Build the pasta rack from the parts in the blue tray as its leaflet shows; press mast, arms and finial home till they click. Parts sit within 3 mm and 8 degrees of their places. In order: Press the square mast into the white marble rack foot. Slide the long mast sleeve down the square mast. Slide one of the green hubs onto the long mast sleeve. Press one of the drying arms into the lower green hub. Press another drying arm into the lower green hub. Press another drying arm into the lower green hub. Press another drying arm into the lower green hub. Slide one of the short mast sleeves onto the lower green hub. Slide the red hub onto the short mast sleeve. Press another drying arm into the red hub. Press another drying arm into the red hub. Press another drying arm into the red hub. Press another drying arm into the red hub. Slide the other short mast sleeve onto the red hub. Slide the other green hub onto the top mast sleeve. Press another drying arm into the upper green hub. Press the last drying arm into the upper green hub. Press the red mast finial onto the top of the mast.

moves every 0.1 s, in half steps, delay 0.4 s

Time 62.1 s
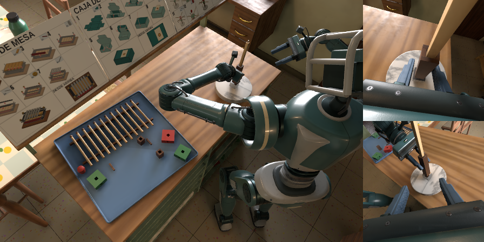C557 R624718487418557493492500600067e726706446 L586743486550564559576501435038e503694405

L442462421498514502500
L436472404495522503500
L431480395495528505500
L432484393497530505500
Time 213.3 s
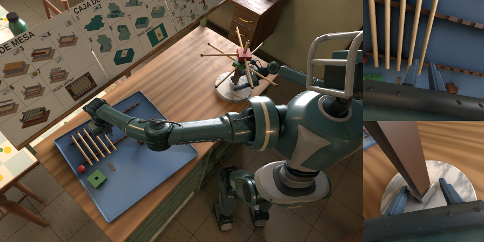C557 R585765485415553494493500600067e691728446 L434759395500600500576500564022e495683359

L490544510
L495538505
L497524504
hold
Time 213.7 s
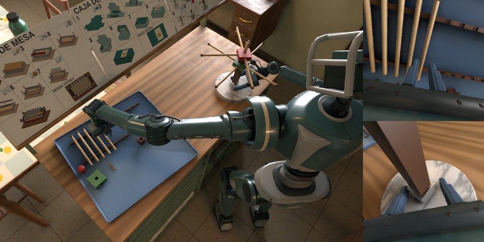C557 R584765485415553494493500600067e691728446 L432763397500600500576500565022e495684365

hold
L500502502500500500478
hold
hold
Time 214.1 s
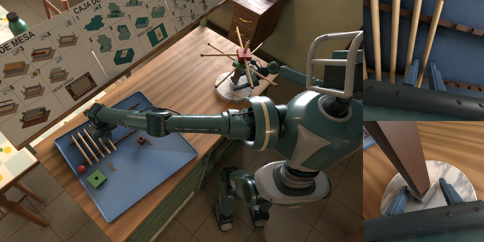C557 R584765485415553494493500600067e691728446 L431770397500600500576500565022e494686372

hold
hold
hold
hold
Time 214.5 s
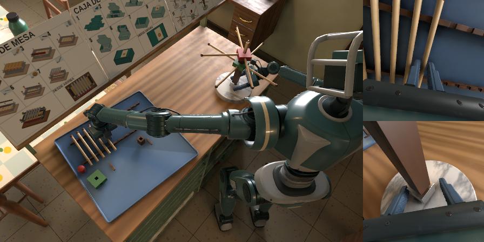C557 R585765485415553494493500600067e691728446 L431770397500600500576500565012e494686372

hold
L505488497
L515474485
L534462464500500498500
L551456449
L565454460499502496500
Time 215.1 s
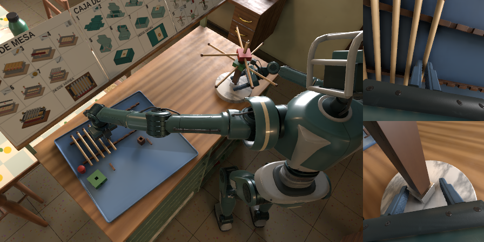C557 R585765485415553494493500600067e691728446 L431770397500600500576500565009e494686372

L575456484499506494500
L589460522500510490500
L602460549499512485500
L611458567500514482500
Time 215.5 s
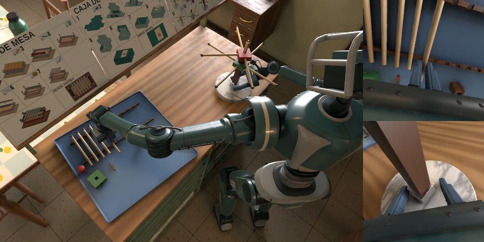C557 R584765485415553494493500600067e691728446 L439762389500600500576500565009e496683353

L611458569498516481500
L613458567499518484500e497502505
L615458566498520487500e496508511
L616454562500520490500
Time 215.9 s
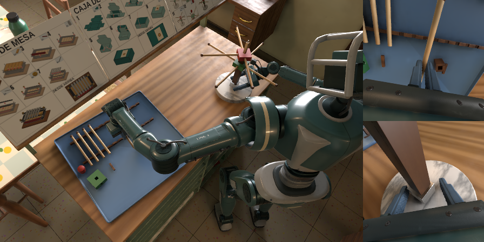C557 R585765485415553494493500600067e691728446 L458752394506600500580495560009e501681339

L617452558498522491500
L616452554499526496500
L616452552500528498500
L615452547500528500500
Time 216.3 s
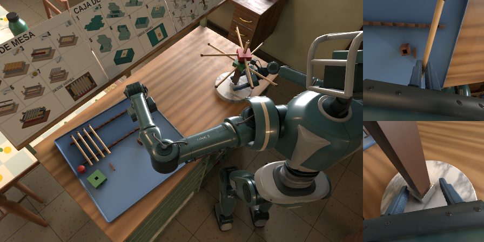C557 R584765485415553494493500600067e691728446 L481742407515599499586488549009e501681339

L615450547500530500500
L617450546502530500500
L615450545502530502500
L613450545502530502500
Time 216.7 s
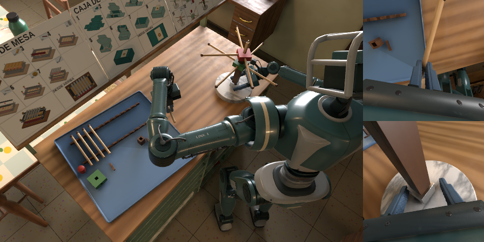C557 R585765485415553494493500600067e691728446 L505732417515599497593487533009e499680344

L613450547502530502500
L613450547504530503500e504484625
L613448545504530501500e515474631
L613448545504530501500e527466632
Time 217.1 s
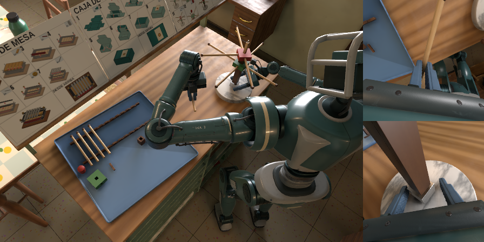C557 R585765485415553494493500600067e691728446 L529721426511599496599489512009e495680358

L613450547504530501500
L613450547504530503500
L613452549504530503500
L611462555504536501500e582454610
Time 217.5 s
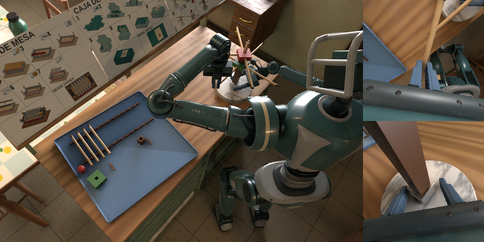C557 R584765485415553494493500600067e691728446 L553709434508600496599491490009e496677384

L612472563504542501500e588446593
L609488575504552501500e595460586
L604504584504560501500
L594526592504566501500
